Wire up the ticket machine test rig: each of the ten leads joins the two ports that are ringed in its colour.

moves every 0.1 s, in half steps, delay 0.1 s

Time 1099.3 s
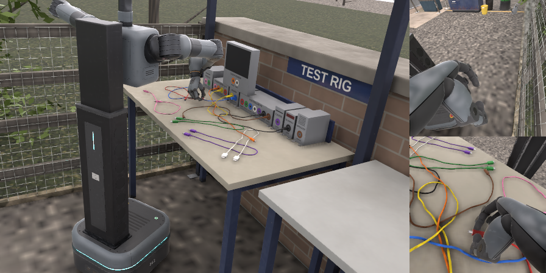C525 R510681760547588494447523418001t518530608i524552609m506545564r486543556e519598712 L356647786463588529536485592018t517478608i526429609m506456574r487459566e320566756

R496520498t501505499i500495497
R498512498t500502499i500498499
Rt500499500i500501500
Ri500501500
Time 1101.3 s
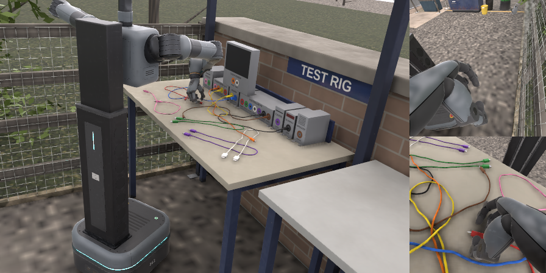C525 R508681760546589493445522420013t517526608i526567609m506544575r487540567e519598712 L356647786463588529536485592018t517478608i526429609m506456574r487459566e320566756

R477484506
R477486506
R479490506
R483492504
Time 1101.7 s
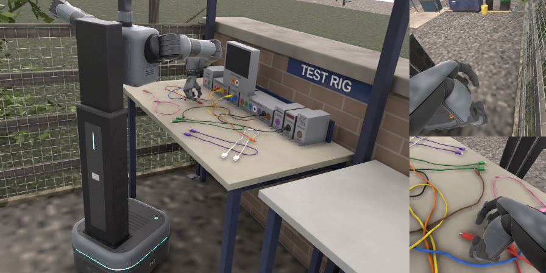C525 R503678761546588493445522420013t517526608i526567609m506544575r487540567e517597714 L356647786463588529536485592018t517478608i526429609m506456574r487459566e320566756

R490496503
hold
R498500500
hold
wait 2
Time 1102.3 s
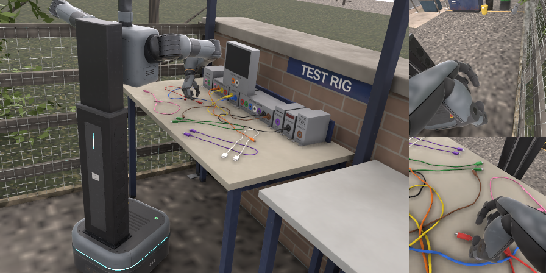C525 R502677762546588493445522420013t517526608i526567609m506544575r487540567e517597714 L356647786463588529536485592018t517478608i526429609m506456574r487459566e320566756

R506502499500502500500
R510504499500506500500
R510504501500510500500
R510504503500510498500
R510504503500512498500
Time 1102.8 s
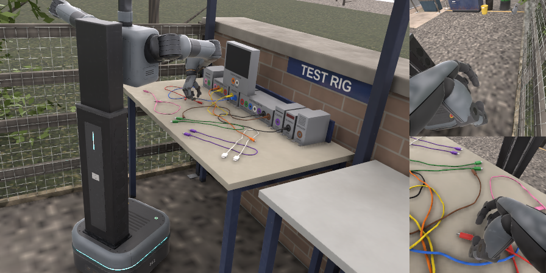C525 R503678762546589491442522422013t517526608i526567609m506544575r487540567e517598714 L356647786463588529536485592018t517478608i526429609m506456574r487459566e320566756

R508504503500514500500
R510504503500516500500
R510506503500516500500
R508508501500514500500
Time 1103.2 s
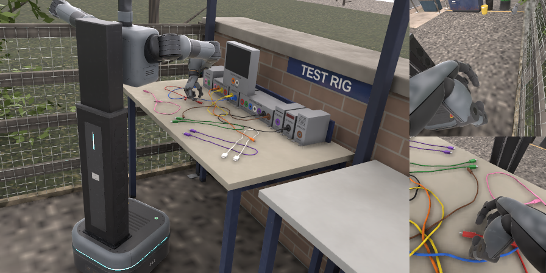C525 R505679762545588485433523430013t517526608i526567609m506544575r487540567e517600714 L356647786463588529536485592018t517478608i526429609m506456574r487459566e320566756

R506510499500512500500
R504510498
R504508498500502500500
R504508498
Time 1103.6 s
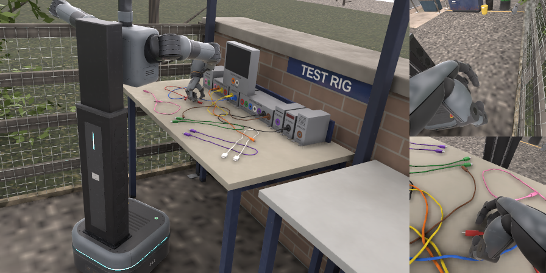C525 R507681762544588482428522434013t517526608i526567609m506544575r487540567e517601714 L356647786463588529536485592018t517478608i526429609m506456574r487459566e320566756

R502510498
R500510498
R500508498
R500508500
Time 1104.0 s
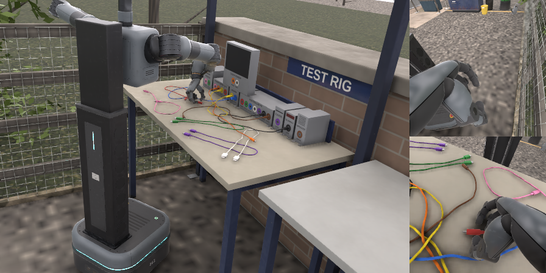C525 R507683762544588482428522434013t517526608i526567609m506544575r487540567e516602714 L356647786463588529536485592018t517478608i526429609m506456574r487459566e320566756

R500508500
R500508500
R500508500
R500500500i500500501
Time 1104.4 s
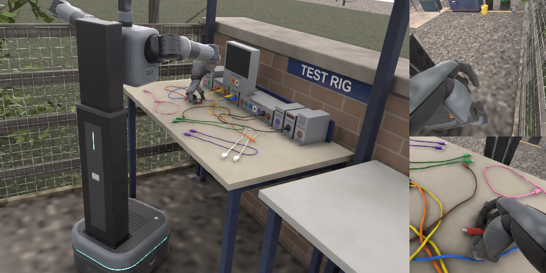C525 R507685762544588482428522434013t517526608i526566608m506544575r487540567e515603714 L356647786463588529536485592018t517478608i526429609m506456574r487459566e320566756

hold
hold
hold
hold
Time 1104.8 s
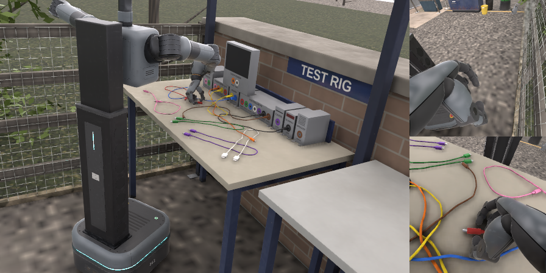C525 R507685762544588482428522434013t517526608i526566609m506544575r487540567e516603714 L356647786463588529536485592018t517478608i526429609m506456574r487459566e320566756

hold
Rt500503500i500497500
R502502500t500505500i500495500
R502504500
R500506500i500495500
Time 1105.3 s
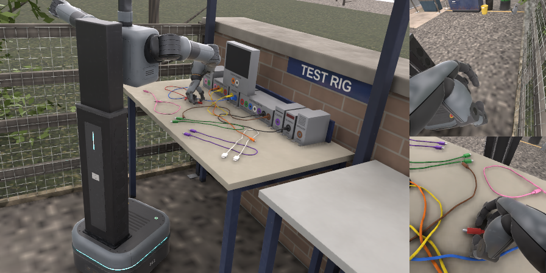C525 R507685762544588482428522434008t517529608i525563609m506544575r487540567e516603714 L356647786463588529536485592018t517478608i526429609m506456574r487459566e320566756

Ri500496500
R500506500t500501500i500496501
Rt500502500i500496501
Rt500503500i500496501
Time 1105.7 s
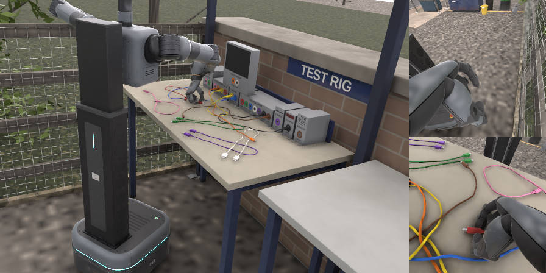C525 R507685762543588482428522434003t518532608i525557608m506544575r487540566e515604714 L356647786463588529536485592018t517478608i526429609m506456574r487459566e320566756

Rt500501500i500501500
R502504500t500503499i500497499m500500499
R502496500t501507497i500494497m500500497r500500497
R502486500t501509496i499491496
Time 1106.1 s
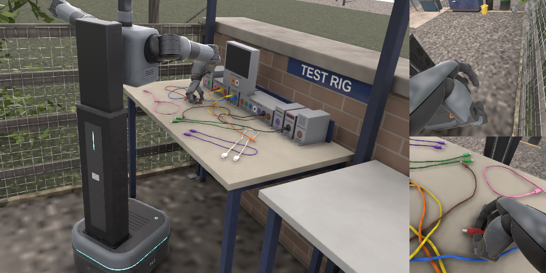C525 R507685762543588482428522434000t517533608i525556609m506544574r487540566e516603714 L356647786463588529536485592018t517478608i526429609m506456574r487459566e320566756

R502478500i499493496m500500497r500500497
R500476498t501505498i500495498m500500497r500500497
R500476498i500496498m500500497r500500497
R500476500m500500497r500500497
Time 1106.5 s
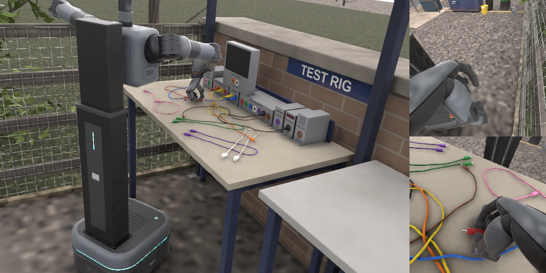C525 R507681762544588482428522434000t517533608i525555609m506544570r487540562e518600713 L356647786463588529536485592018t517478608i526429609m506456574r487459566e320566756

R500482500m500500497r500500497
R500490500m500500497r500501498
R500496500
R500498500
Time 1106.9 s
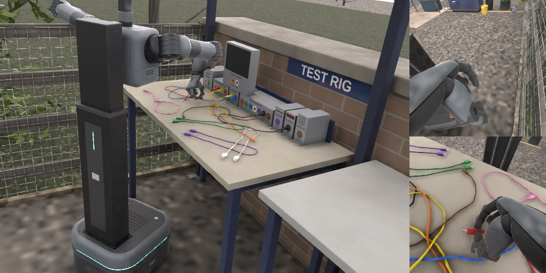C525 R507677762544588482428522434000t517533608i525555609m506544566r487541559e518599713 L356647786463588529536485592018t517478608i526429609m506456574r487459566e320566756

hold
hold
R498484498m500500499r500501499
R496466498500496500500t501506497i499495497
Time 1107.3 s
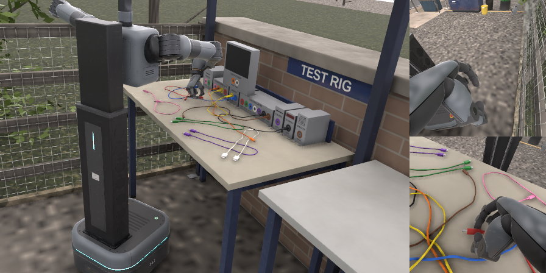C525 R507677762544588482428522434000t517533608i525555609m506544566r487541559e518599713 L356647786463588529536485592018t517478608i526429609m506456574r487459566e320566756

R498446500500484498500m500501498r500501498
R504436504502472498500
R517444514502458498500
R530460523504450496500
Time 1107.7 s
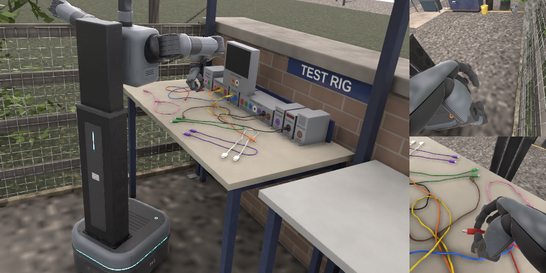C525 R508664764547588493443524421000t517533608i525555609m506545564r486542557e520590712 L356647786463588529536485592018t517478608i526429609m506456574r487459566e320566756

R539478530504446496500
R547490533504446498500
R549502533504446498500t502507497i500494496
R551514534504448498500t502506498i500494497
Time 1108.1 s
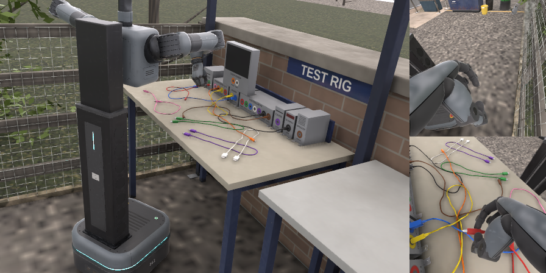C525 R518661772547587516480528406000t517534608i525555609m506545564r486542557e520585713 L356647786463588529536485592018t517478608i526429609m506456574r487459566e320566756

R552528536504450498500t502507497i500493496
R551540534506454499500t501509496i499492495
R543550527504466500500t501510496i499491495
R536550520502478500500t502511495i499490494
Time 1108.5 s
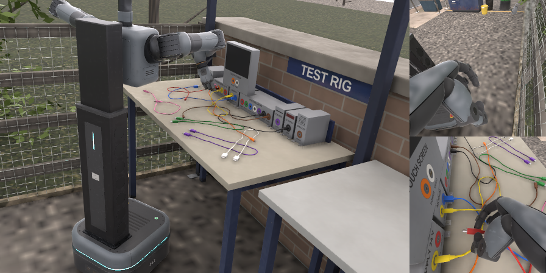C525 R529669779539586533512531405000t516534608i525555609m506545564r486542557e521586712 L356647786463588529536485592018t517478608i526429609m506456574r487459566e320566756

R523542513502488500500t503512494i499489493
R513530507
R506516503t502511495i499490494
Rt502507497i499493496m500500499
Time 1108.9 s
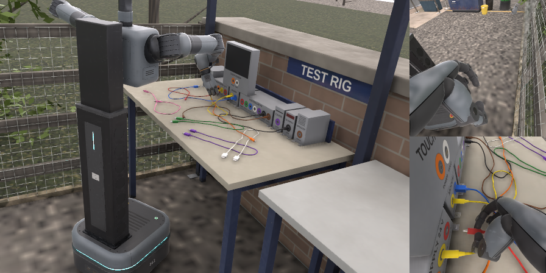C525 R532676782537586535517531406000t516534607i525555609m506545564r486542557e519591713 L356647786463588529536485592018t517478608i526429609m506456574r487459566e320566756

Rt502505498i500495497
hold
hold
hold
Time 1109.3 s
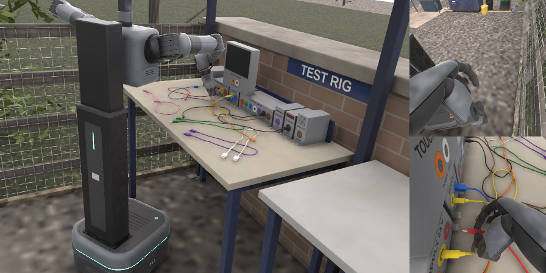C525 R532676782537586535517531406000t517534608i525555609m506545563r486542557e519591713 L356647786463588529536485592018t517478608i526429609m506456574r487459566e320566756

R508500503500498500500
R517502508
R519502510502496498500
R517502508
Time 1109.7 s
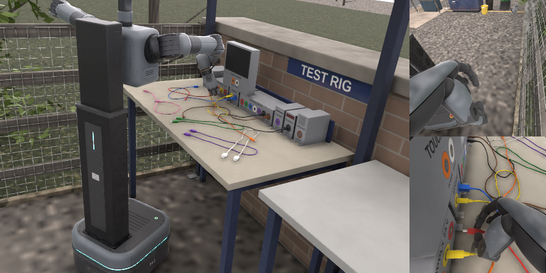C525 R535676783537585536518532407000t517534608i525555609m506545563r486542557e519591713 L356647786463588529536485592018t517478608i526429609m506456574r487459566e320566756

R517500508500498500500
R513500507
R510502505
R508506503
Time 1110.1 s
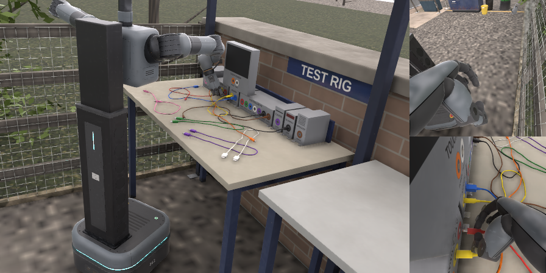C525 R538677785537586537519532407000t517534608i525555609m506545563r486542557e518592714 L356647786463588529536485592018t517478608i526429609m506456574r487459566e320566756

R506506503
R506504501
hold
R504502502t502505498
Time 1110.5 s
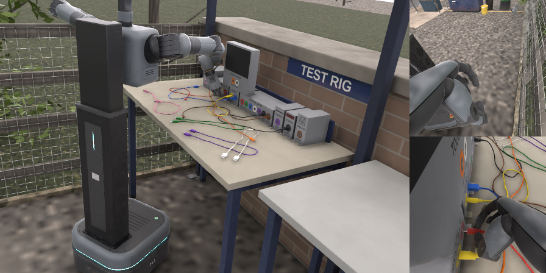C525 R539677785537585537519532407000t516534608i525555609m506545563r486542557e518593714 L356647786463588529536485592018t517478608i526429609m506456574r487459566e320566756

R502498504
R502494504t502506498i500494497m500500501
R502492502t502507497i499493496
R502492502t502508497i499492495
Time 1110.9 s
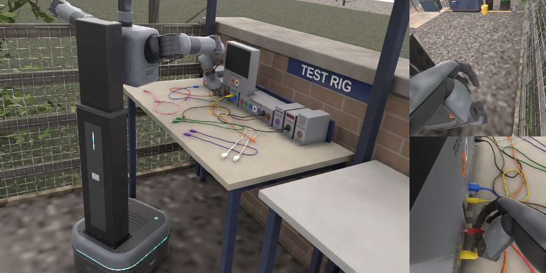C525 R539677785537585537519532407000t517534608i525555609m506545563r486542557e518593714 L356647786463588529536485592018t517478608i526429609m506456574r487459566e320566756

R504496500t502509496i499491494
R504500498t502510496i499490494
R506504499t502511495i499489493
R504506500t503511495
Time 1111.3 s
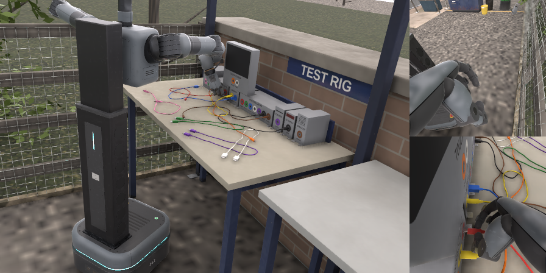C525 R539676785537586537519532407000t516534607i525555609m506545564r486542557e518592714 L356647786463588529536485592018t517478608i526429609m506456574r487459566e320566756

R502504504
R501500506
R504498504
hold
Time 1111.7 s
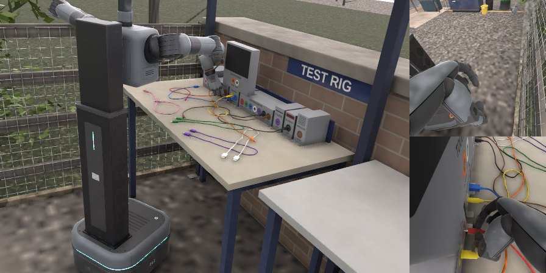C525 R539677786537586537519532407000t516535607i525555609m506545564r486542557e517593715 L356647786463588529536485592018t517478608i526429609m506456574r487459566e320566756

hold
R502498498
R498498498
R498500496
Rt503507497i499492495
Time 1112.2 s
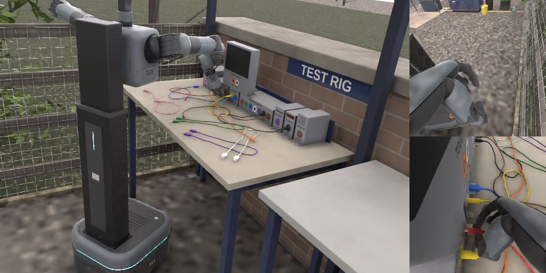C525 R539677785537585537519532407000t516534607i525555609m506545564r486542557e518592714 L356647786463588529536485592018t517478608i526429609m506456574r487459566e320566756

R502500498t503504498i500495497m500500499
hold
R504496498
R506494499t502506498i499494497
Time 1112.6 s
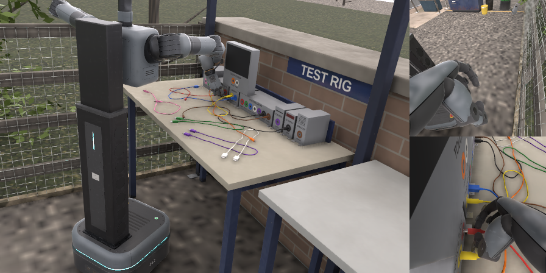C525 R539677785537585537519532407000t517534607i525555609m506545563r486542557e518592714 L356647786463588529536485592018t517478608i526429609m506456574r487459566e320566756

R506496503t502507497i499493496
R503500506t503509497i499492495m500500501
R503504506t503509496i499491494
R506508505t503510496i499490494
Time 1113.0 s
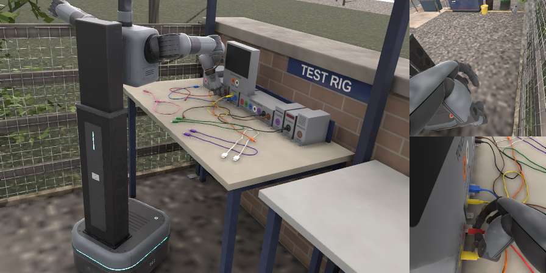C525 R539676785537586537519532407000t516534607i525555609m506545563r486542557e518592714 L356647786463588529536485592018t517478608i526429609m506456574r487459566e320566756

R508506501i499489493
R508502499
R508500501t504510496
R508496503
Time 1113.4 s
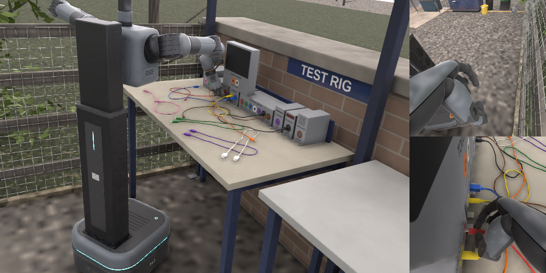C525 R540677785537585537519532407000t516534607i525555609m506545564r486542557e518593714 L356647786463588529536485592018t517478608i526429609m506456574r487459566e320566756

hold
hold
hold
hold
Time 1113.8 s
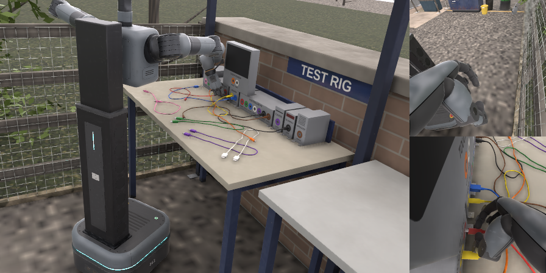C525 R540677786536586537519532407000t516535607i525555609m506545564r486542557e518593715 L356647786463588529536485592018t517478608i526429609m506456574r487459566e320566756

hold
R508496503t505511495i499488492
R508492503502500498500
R510488503
R510490503500500498500
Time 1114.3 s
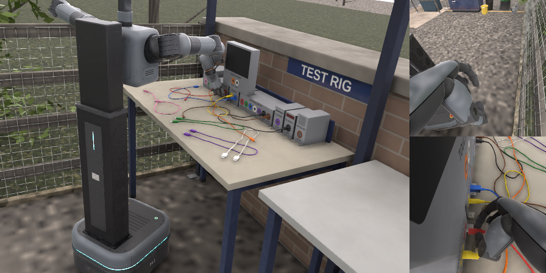C525 R540676786537585537520532407000t515535607i525555609m506545564r486542557e518592714 L356647786463588529536485592018t517478608i526429609m506456574r487459566e320566756

R508492505
R507494507502500498500
R510498505t504513494
R510500501
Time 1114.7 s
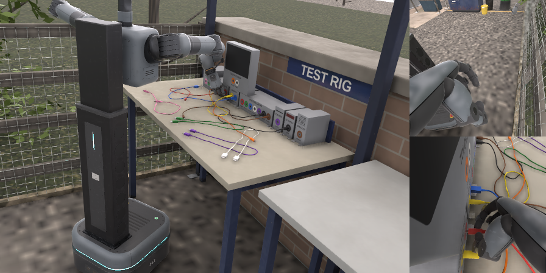C525 R540675786537585538520532408000t515535607i525555609m506545564r486542557e518592714 L356647786463588529536485592018t517478608i526429609m506456574r487459566e320566756

R512498499500500498500
R510496501500500496500
R510494503
R508494505
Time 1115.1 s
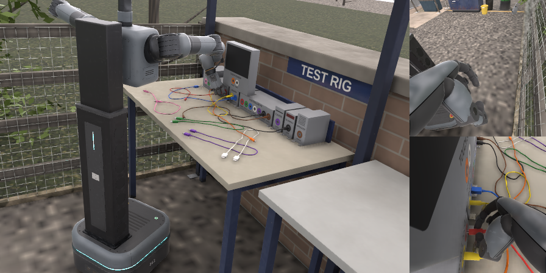C525 R541675786538584538521532408000t514535607i525555609m506545564r486542557e518591714 L356647786463588529536485592018t517478608i526429609m506456574r487459566e320566756

R509496507502502498500
R509498507
R511498507502500498500
R513498507
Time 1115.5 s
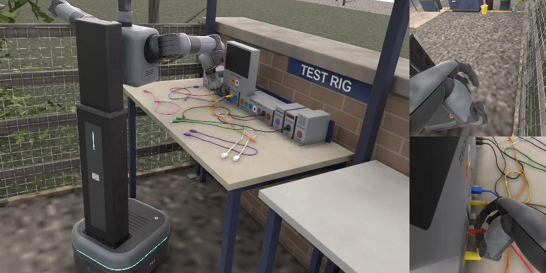C525 R541675786539584538520532408000t514536607i525555609m506545564r486542557e518592714 L356647786463588529536485592018t517478608i526429609m506456574r487459566e320566756

R515498508502500498500
R517498510
R519498510
R517498510502500496500
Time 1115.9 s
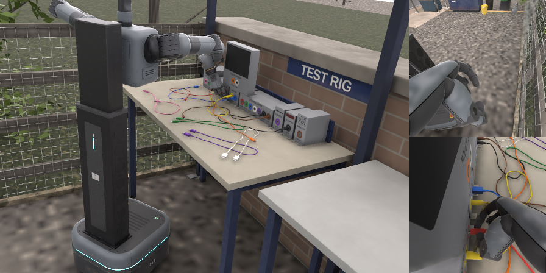C525 R542675786539583538521533408000t513536606i525556609m506545564r486542557e518592715 L356647786463588529536485592018t517478608i526429609m506456574r487459566e320566756

R517498510
hold
hold
R511498505500500500500t506512494i499485491
R506498503t507513494i499484490
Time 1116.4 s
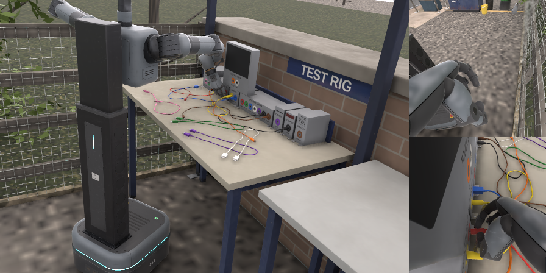C525 R542675786540583539521533408000t513537606i525556609m506545564r486542557e517592715 L356647786463588529536485592018t517478608i526429609m506456574r487459566e320566756

R504498502
R502498500
R500498500t505509496i499489493m500499502r500500502
Rt505501499i500499497m500498507r500498506
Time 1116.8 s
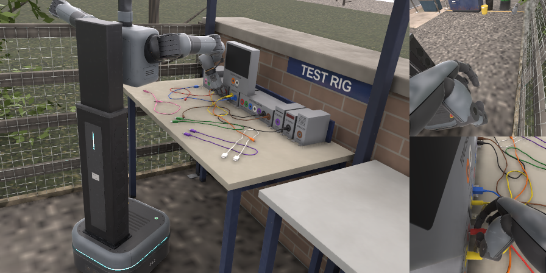C525 R542675786540583539521533408000t513536607i525555610m506545564r486542557e518591714 L356647786463588529536485592018t517478608i526429609m506456574r487459566e320566756

Rt504495500i501506499m500500507r500499506
Rt504494501i501507500m500500506r500499506
Rt503494501i501507500m500500505r500499507
R500500500t500497500i500503500
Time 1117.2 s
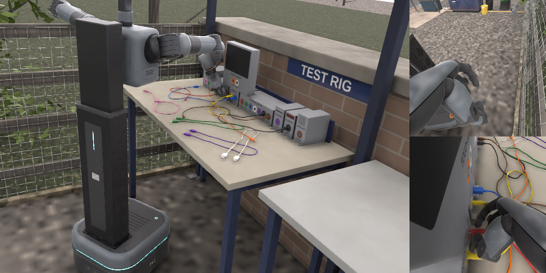C525 R542675786540583539521533408006t518530608i525562609m506544572r487540565e518591714 L356647786463588529536485592018t517478608i526429609m506456574r487459566e320566756

Rt499500500r500500504
Rt499501500i500499500m500500501
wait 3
Rr500500499
R492502495
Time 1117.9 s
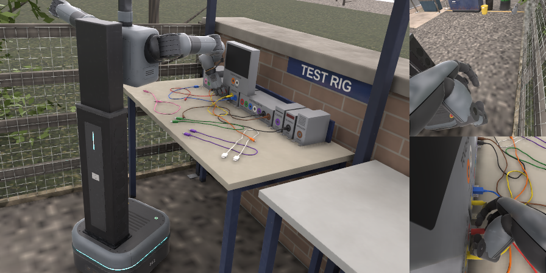C525 R542675786540583539521533408006t517530608i525562609m506544575r487540569e518591714 L356647786463588529536485592018t517478608i526429609m506456574r487459566e320566756

R485504490r500500499
R481504490r500500499
R483502490
R487502491
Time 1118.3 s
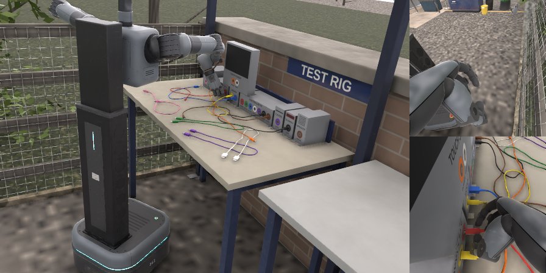C525 R538676785540583539521533408006t517530608i525562609m506544575r487540567e519591714 L356647786463588529536485592018t517478608i526429609m506456574r487459566e320566756

R491502493
R494502497
hold
Rt500502500i500497500
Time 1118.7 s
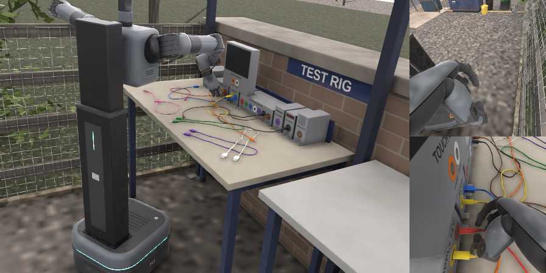C525 R537676784540583539521533408006t517530608i525562609m506544575r487540567e519590713 L356647786463588529536485592018t517478608i526429609m506456574r487459566e320566756

Rt500504500i499495500
Rt500504500
Rt500504500i499495500
Ri499495500
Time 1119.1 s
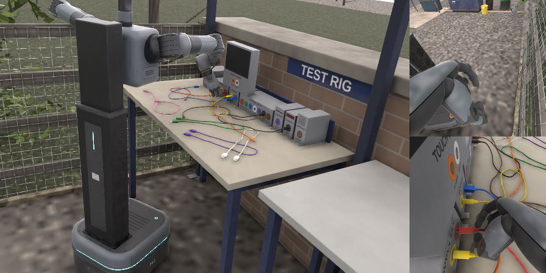C525 R537676784540583539521533408000t517534608i525558609m506544575r487540567e519590713 L356647786463588529536485592018t517478608i526429609m506456574r487459566e320566756

Rt500503500i499495500
Rt500503500i499495500
Rt500500499i500499500
Rt501506497i499494496m500500499r500500498
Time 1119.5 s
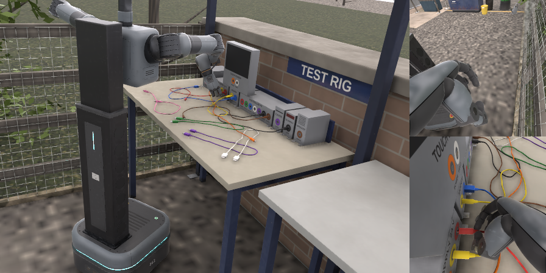C525 R537676784540583539521533408000t517536608i524553610m506544575r487540567e519590713 L356647786463588529536485592018t517478608i526429609m506456574r487459566e320566756

Rt501507497i499493496m500500497r500500497
Rt501505498i500495497r500500497
Rm500500497r500500497
Rt501506497i499495497m500500497
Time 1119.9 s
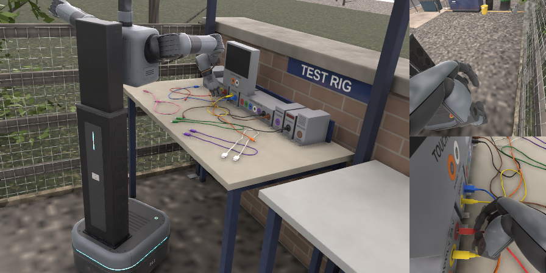C525 R537676784540583539521533408000t517537608i524552609m506544572r487540564e519590713 L356647786463588529536485592018t517478608i526429609m506456574r487459566e320566756

Ri499494496m500500497r500500497
Rt501507497m500500497r500500497
R504498502i500493496m500500497
R506496505m500500497r500501497
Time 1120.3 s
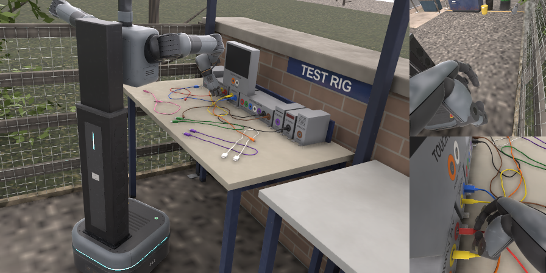C525 R537676784540583539521533408000t517537608i524552609m506544569r487540561e519590713 L356647786463588529536485592018t517478608i526429609m506456574r487459566e320566756

R508496505t502508496i499492495m500500497
R511496507t502509496i499491495r500501498
R515498510t502510495i499490494m500501498r500501499
R517498512
